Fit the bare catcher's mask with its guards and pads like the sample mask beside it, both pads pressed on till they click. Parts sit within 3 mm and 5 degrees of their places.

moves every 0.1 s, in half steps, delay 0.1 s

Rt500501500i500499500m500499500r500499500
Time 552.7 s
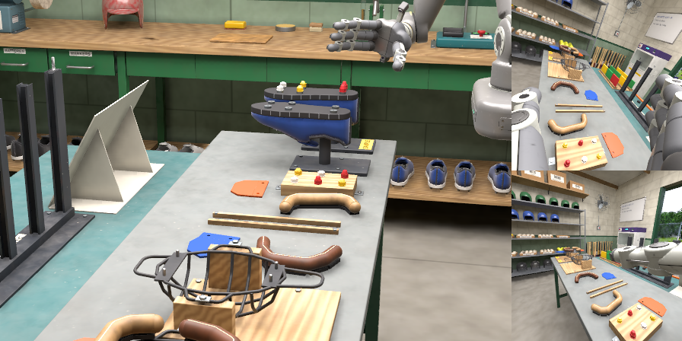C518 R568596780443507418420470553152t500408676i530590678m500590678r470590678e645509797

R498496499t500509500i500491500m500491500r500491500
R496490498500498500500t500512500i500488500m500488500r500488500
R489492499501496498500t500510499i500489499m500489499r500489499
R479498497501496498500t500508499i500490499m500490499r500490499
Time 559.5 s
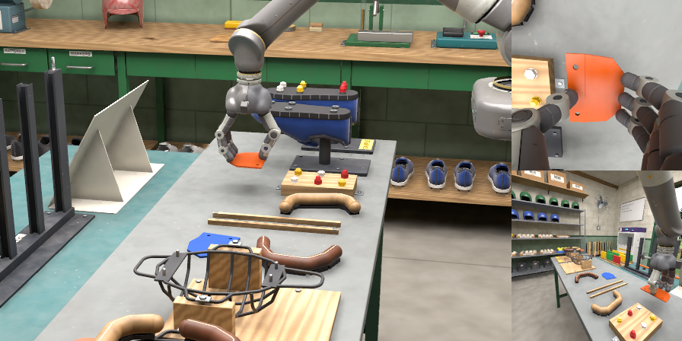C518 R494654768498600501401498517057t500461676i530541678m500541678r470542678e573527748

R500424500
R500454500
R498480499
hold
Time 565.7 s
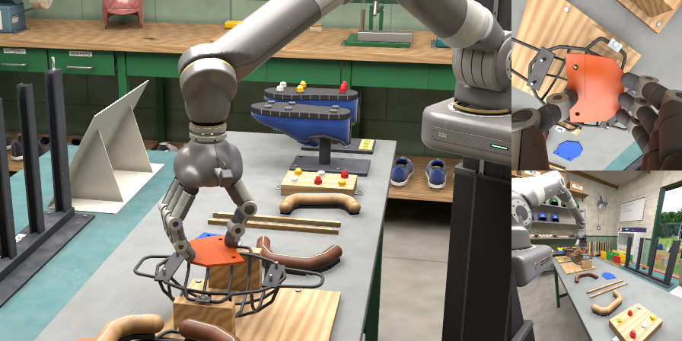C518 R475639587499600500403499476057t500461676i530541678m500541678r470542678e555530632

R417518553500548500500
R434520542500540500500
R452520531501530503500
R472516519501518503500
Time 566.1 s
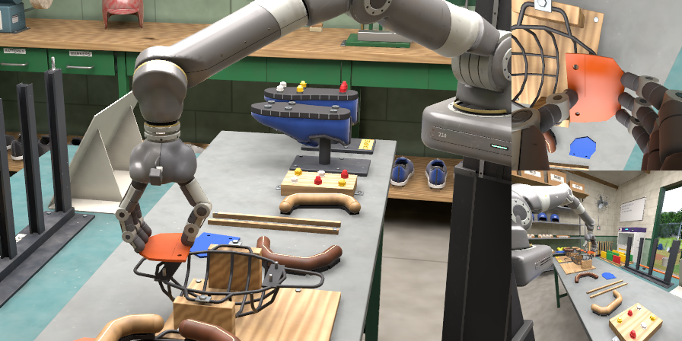C518 R457643599500600500401500512057t500461676i530541678m500541678r470542678e544542635

R489514508499510502500
hold
R500502500
hold
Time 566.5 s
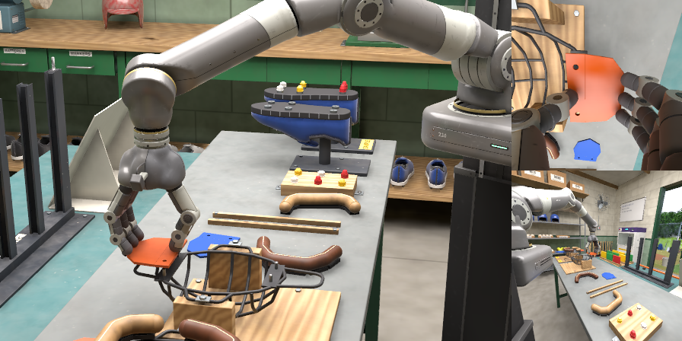C518 R453646601499600501402499522057t500461676i530541678m500541678r470542678e542546636

hold
R501502498
R501506498502500501500
R501510498
R499512497
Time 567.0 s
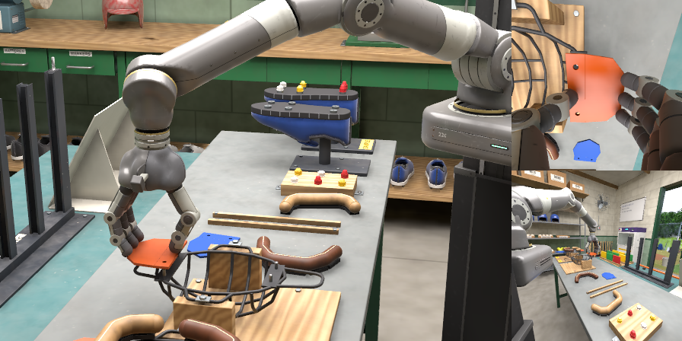C518 R453646601498600501402498521057t500461676i530541678m500541678r470542678e542547635

R500514500
R500516500
R500516500
R500512500
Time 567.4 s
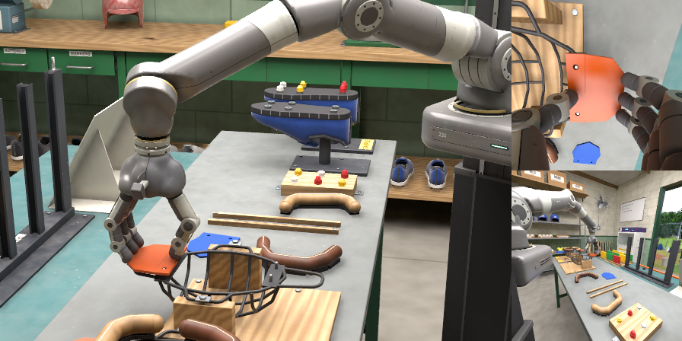C518 R453650601498600501402498521057t500461676i530541678m500541678r470542678e541548635

R500506500
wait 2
Rt500513497i500493499m500493499r500493499
Rt500506499i500496499m500496499r500496499
R500498500t500498500i500499500m500499500r500499500
Rt500495500i500501500m500501500r500500499
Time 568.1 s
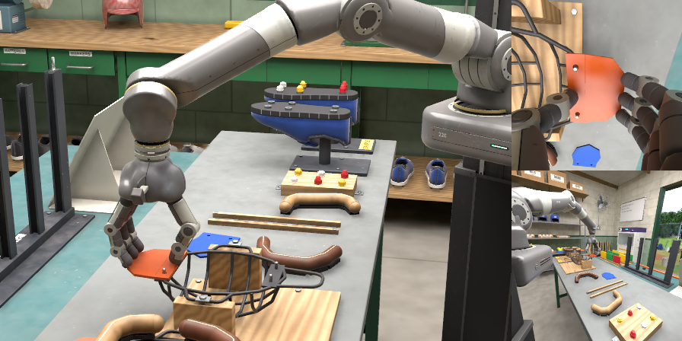C518 R453651601498600501402498521057t500461676i530541678m500541678r470542678e541549635

Rt500494500m500501500r500501500
Rr500501500
Rt500498500
hold
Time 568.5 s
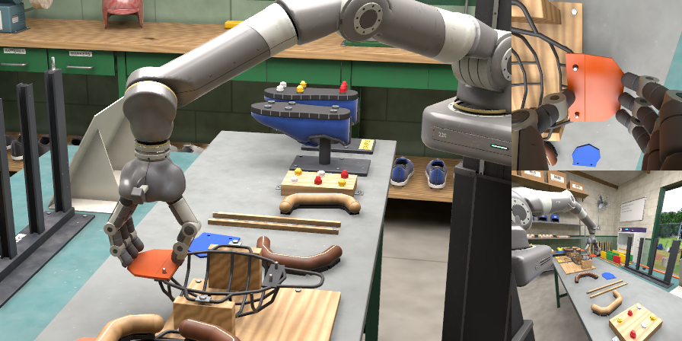C518 R453651601498600501402498521063t500456676i530542678m500542678r470542678e541549635

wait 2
R500492500t500492500i500508500m500508500r500508500
R502478501500502500500t500483500i500517500m500517500r500517500
R501458503500508500500t500481500i500519500m500519500r500519500
R502446505501516498500
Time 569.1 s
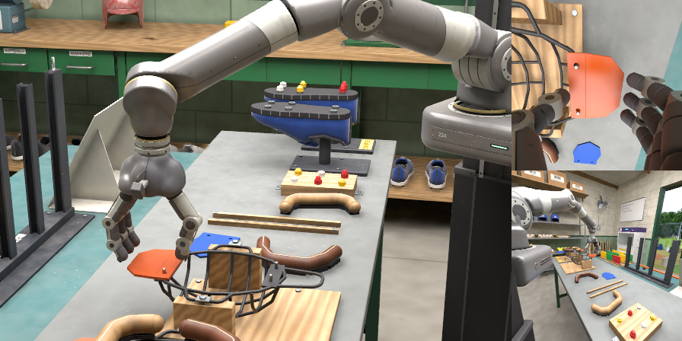C518 R453648601498600501403498523084t500446676i530553678m500553678r470553678e542548635

R505440516501526498500
R510446533500534500500
R516464554500542500500t500498500
R522486573500548500500
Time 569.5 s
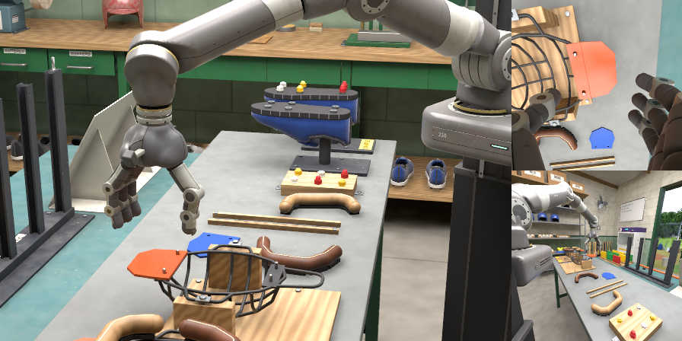C518 R455636606498600502410498544103t500436676i530562678m500562678r470562678e545540636

R525508589500550500500
R529520598500550500500
R530526600501550498500
R529526602501550498500
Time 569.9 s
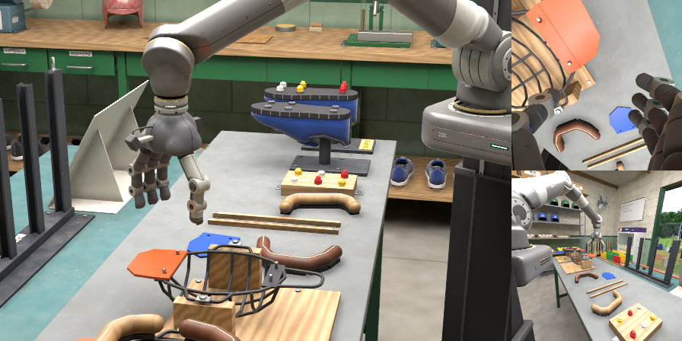C518 R461638627499600502434498575103t500436676i530562678m500562678r470562678e550529640

R529526602500550500500
R530526603500552500500
R529526602500552500500
R530528600503550499500
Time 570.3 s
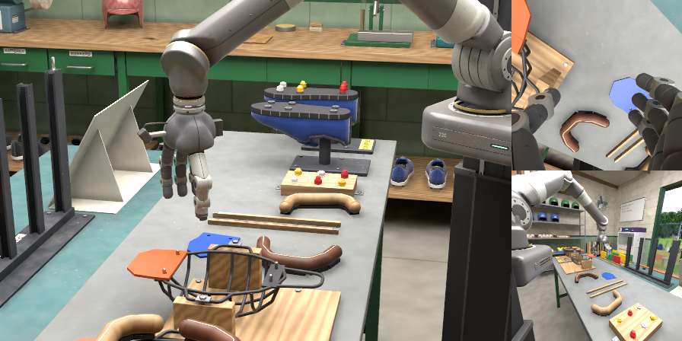C518 R467644650500600501469499595103t500435676i530562678m500562678r470562678e552523645

R529528598503548499500
R526532591502550501500
R522538573500548500500
R516546554500544500500
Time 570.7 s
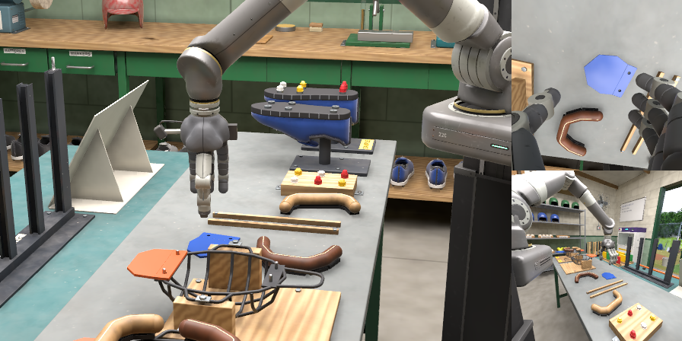C518 R473651671500600502508498600103t500435676i530562678m500562678r470562678e550522648

R509548534502536501500
R507542517502526501500
R503530506500516500500
R500518500500508500500
